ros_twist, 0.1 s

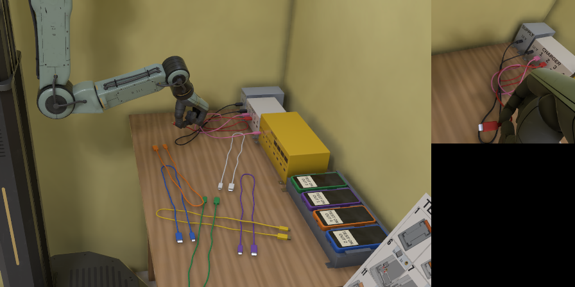R 416 109 63, -22 9 -97, 85 51 -14, 0, tips 16 50 129, 25 62 131, 8 53 79, -13 51 71. Base. Camera 158 -1333 830, 22 84 -49, 97 -22 5

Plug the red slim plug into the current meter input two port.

twist: {linear: {x: 0.077, y: -0.048, z: 0.005}, angular: {x: 0.03, y: 0.13, z: -1.17}}
gripper: {position: 0.000}
thumb: {thumb_x: -0.006, thumb_y: -0.016, thumb_z: 0.005}
index: {index_x: -0.006, index_y: 0.009, index_z: 0.005}
middle: {middle_x: 0.000, middle_y: -0.001, middle_z: 0.016}
ring: {ring_x: 0.000, ring_y: -0.001, ring_z: 0.010}
cmd_vel: {linear: {x: 0.000, y: 0.000}, angular: {z: 0.00}}
